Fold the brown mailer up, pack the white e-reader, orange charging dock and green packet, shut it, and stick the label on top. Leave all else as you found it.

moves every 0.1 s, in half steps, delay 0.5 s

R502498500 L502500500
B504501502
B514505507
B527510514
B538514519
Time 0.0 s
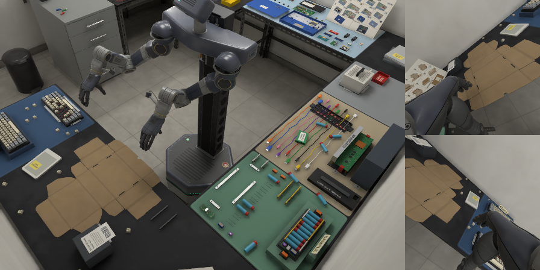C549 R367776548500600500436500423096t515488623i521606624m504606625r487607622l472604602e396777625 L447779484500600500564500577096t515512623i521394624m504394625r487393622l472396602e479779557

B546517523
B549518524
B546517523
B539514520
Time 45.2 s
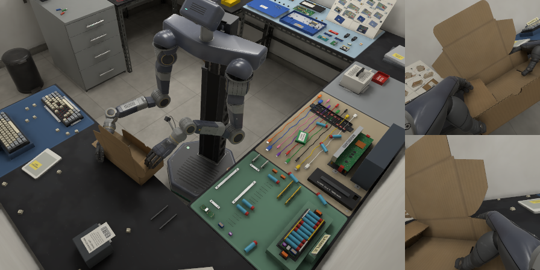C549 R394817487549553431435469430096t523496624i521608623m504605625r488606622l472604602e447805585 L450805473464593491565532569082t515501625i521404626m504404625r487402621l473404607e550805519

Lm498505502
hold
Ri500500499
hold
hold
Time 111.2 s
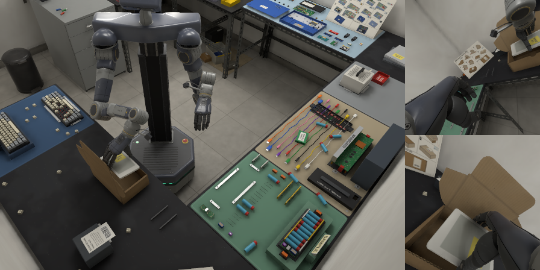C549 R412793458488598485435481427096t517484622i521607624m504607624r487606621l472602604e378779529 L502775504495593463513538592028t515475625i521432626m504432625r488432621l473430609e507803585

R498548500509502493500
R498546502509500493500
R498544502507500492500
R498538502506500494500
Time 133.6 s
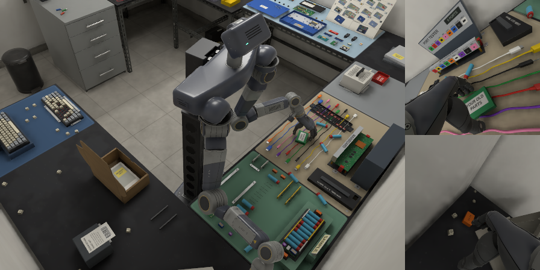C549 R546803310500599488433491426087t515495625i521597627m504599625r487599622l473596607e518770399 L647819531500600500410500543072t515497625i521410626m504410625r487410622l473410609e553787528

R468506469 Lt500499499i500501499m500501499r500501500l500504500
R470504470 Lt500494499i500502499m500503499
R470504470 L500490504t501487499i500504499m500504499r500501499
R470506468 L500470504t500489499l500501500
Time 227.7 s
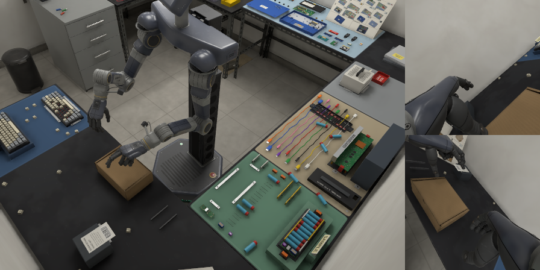C549 R388780505505600504467505406051t515514624i521580625m504580625r488581622l473583609e398778586 L419779438449579466566561543082t515502624i523407626m506403625r490460566l479461560e505791520

L518514403493492510500t500490500i500510500m500512500
L517514407493492508500t500496500i500503500m500503500r500500499
L517512415493492508500t501482496i499509498m500509498r500500497l500499498
L511508437494494506500t499500500i500501500m500501500r500500499l500499500
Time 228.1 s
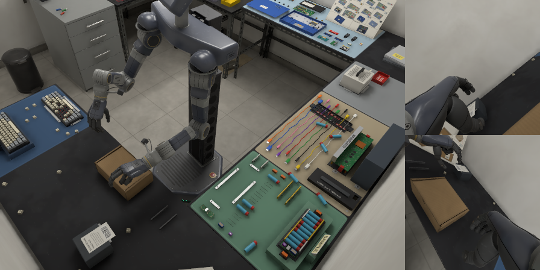C549 R388780505505600504467505406051t515514624i521580625m504580625r488581622l473583609e398778586 L421782418447575461560566544055t515488624i523419625m506417625r490460566l479461560e503790510

L507504464t501488497i500508499m500509498r500500499l500500499
L503500488t499507502i501498501m500499501r500500502l500500501
Lr500500501
hold
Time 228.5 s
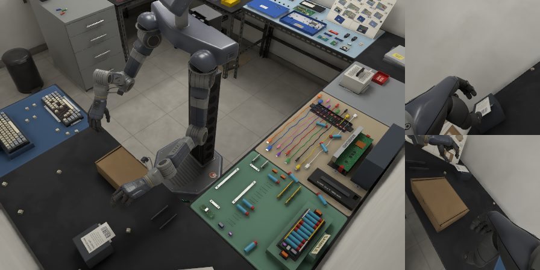C549 R388780505505600504467505406051t515514624i521580625m504580625r488581622l473583609e398778586 L425785397444570454553572545034t515476624i523428625m506427625r490460565l479461559e501786498

hold
hold
L500498502
L498506502500500502500
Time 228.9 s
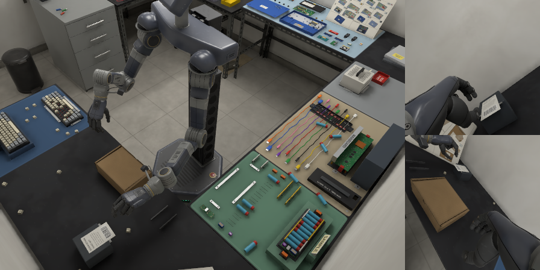C549 R388780505505600504467505406051t515514624i521580625m504580625r488581622l473583609e398778586 L426786392444568453552573544031t515476624i524430625m506430625r490460566l478461559e500785495

L494538498496500506500
L489566491493500508500
L481566482493500508500
L476550478493500508500
L474532478
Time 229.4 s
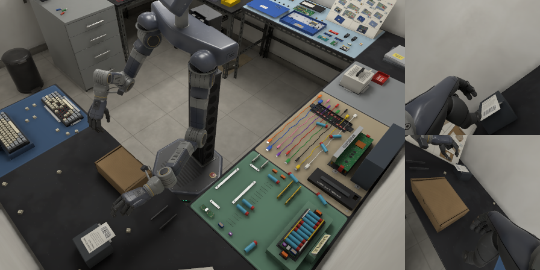C549 R388780505505600504467505406051t515514624i521580625m504580625r488581622l473583609e398778586 L425787392444568453552573544033t515477625i524429625m506429625r490460566l478461559e500785495

L473516480496500502500t500499500i500501500m500501500
L473504480
L477500482
L487498491
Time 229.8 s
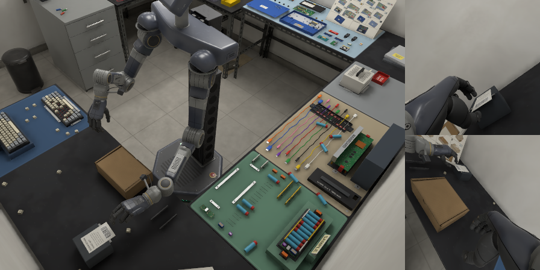C549 R388780505505600504467505406051t515514624i521580625m504580625r488581622l473583609e398778586 L421800388440563450547578541033t515477625i524429625m506429625r490460566l478461559e495783493

hold
hold
Lt500494500i500505500m500504500
hold
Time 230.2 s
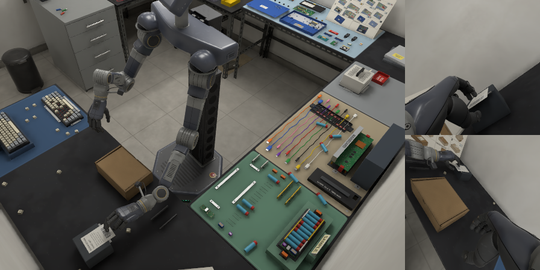C549 R388780505505600504467505406051t515514624i521580625m504580625r488581622l473583609e398778586 L415803383440561449547579540032t515476625i524430625m506430625r490460566l478461559e489779487

Lt500494500i500505500m500505500
Lt500495500i500505500m500505500
Lt500495500i500505500m500505500
Lt500495500i500505500m500505500
Lt500495500i500505500m500505500
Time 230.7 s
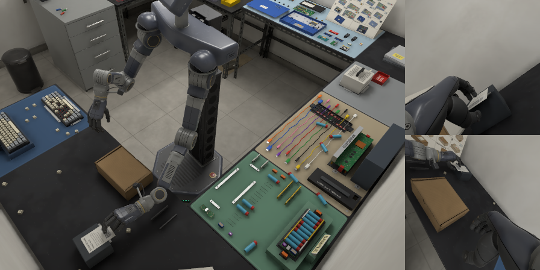C549 R388780505505600504467505406051t515514624i521580625m504580625r488581622l473583609e398778586 L415803383440561449547579540024t515472625i524434625m506433625r490460566l478461559e489779487

Lt500494500i500505500m500505500
Lt500494500i500506500m500505500
Lt500494500i500506500m500505500
Lt500494499i500501499m500505500
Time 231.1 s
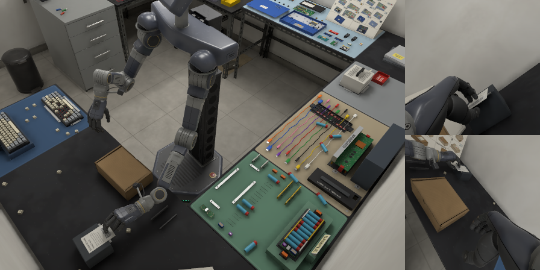C549 R388780505505600504467505406051t515514624i521580625m504580625r488581622l473583609e398778586 L415803383440561449547579540014t515467625i524439626m506438625r490460566l478461559e489779487

Lt500493498i499503499m500502499
Lt501488495i498506497m500504497r500500498l501500498
Lt502485494i498508497m500506496r500500497
Li498509497m500507496r500500497l501500497
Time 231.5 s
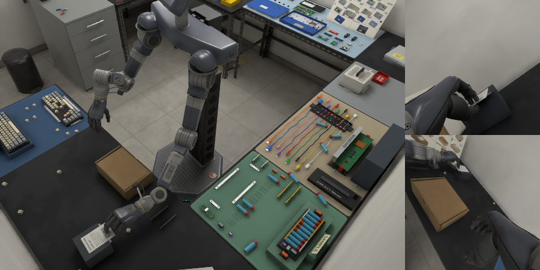C549 R388780505505600504467505406051t515514624i521580625m504580625r488581622l473583609e398778586 L415803383440561449547579540004t515462626i524444626m506444626r490460566l478461559e489779487

Lt501489496i498509497r500500497
L500500502r500500497l500500498
L498492500r500500497l500500498
L496480498r500500497l500500498
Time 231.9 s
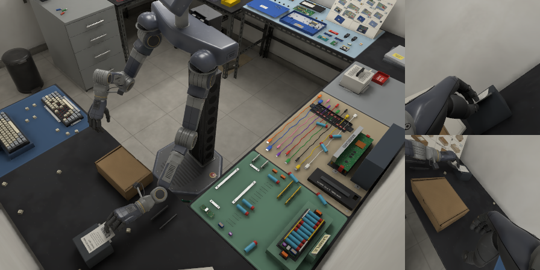C549 R388780505505600504467505406051t515514624i521580625m504580625r488581622l473583609e398778586 L415802383440561449547579539000t515459624i524444626m506444626r490460565l479461558e489779487

L494472496
L494468496r500499497l500499498
L494464496
L492462495
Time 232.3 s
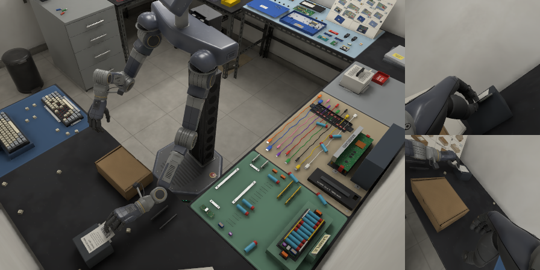C549 R388780505505600504467505406051t515514624i521580625m504580625r488581622l473583609e398778586 L415802383439561449546579539000t515458624i524445626m507445625r490460561l479460556e489779487

L492460493502498498500r499499499l500499498e511492483
L492454495504500494500
L496446498505500492500
L502442504507500492500r500498499
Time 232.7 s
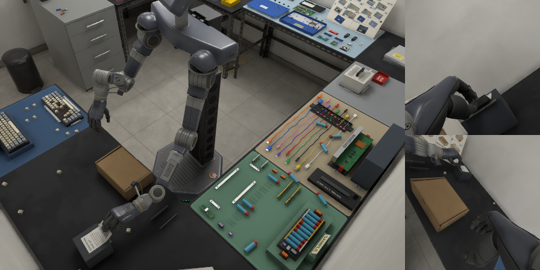C549 R388780505505600504467505406051t515514624i521580625m504580625r488581622l473583609e398778586 L413796381440561449547579540000t515457624i524446626m507446624r490460558l479460553e489778485

L511440513509500493500
L522438522509500493500
L534446533509500491500
L539458537509500491500
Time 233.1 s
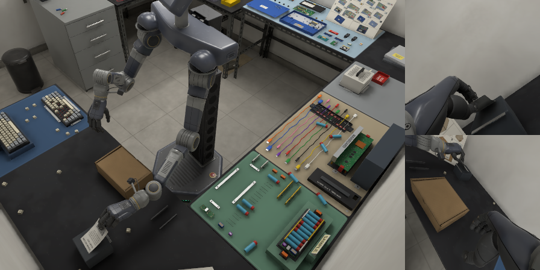C549 R388780505505600504467505406051t515514624i521580625m504580625r488581622l473583609e398778586 L411787380442564450549577541000t515457624i524446625m507446624r490459557l478459551e493776481

L530472526506500494500
L517486513504500496500
L506494506
hold
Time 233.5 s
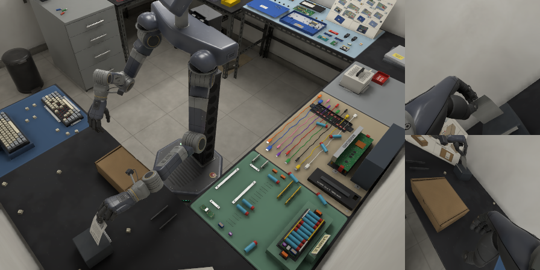C549 R388780505505600504467505406051t515514624i521580625m504580625r488581622l473583609e398778586 L415775383446570454554571545000t515457624i524446625m507446624r490457556l478459551e500776480

Lt502491497
hold
hold
hold
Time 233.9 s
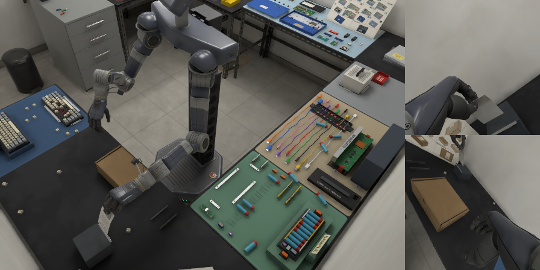C549 R388780505505600504467505406051t515514624i521580625m504580625r488581622l473583609e398778586 L420770387449574456557567548000t515457624i524446625m507446624r490457556l478459551e502777481

L500496504
L498496504
hold
hold
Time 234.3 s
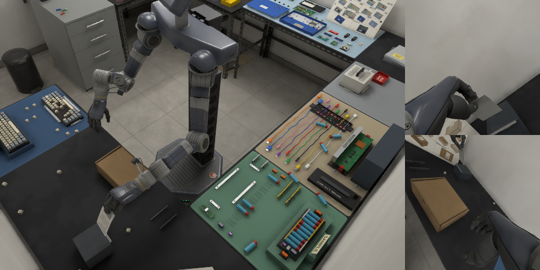C549 R388780505505600504467505406051t515514624i521580625m504580625r488581622l473583609e398778586 L420770387449574457557567548000t515457624i523447625m507446624r490457556l478459551e502777481

hold
L494500546500498500500
L489504587500496500500
L486506603500496500500
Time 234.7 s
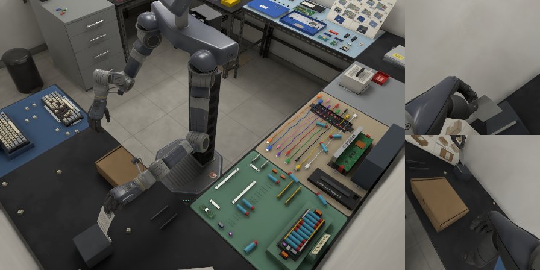C549 R388780505505600504467505406051t515514624i521580625m504580625r488581622l473583609e398778586 L420770387449574457557567548000t515457624i523447625m507446624r490457556l478459551e502777481

R500498502500498500500t500504500i500496500m500496500r500496500l500496500 L486504601500496500500
R503504482498486500500t500512500i500488500m500488500r500488500l500488500 L486506599500494500500
R507508462496472500500t500512500i500488500r500488500l500488500 L486506597
R510510455496466500500t500507500i500493500m500493500r500493500l500494500 L486506597500496500500
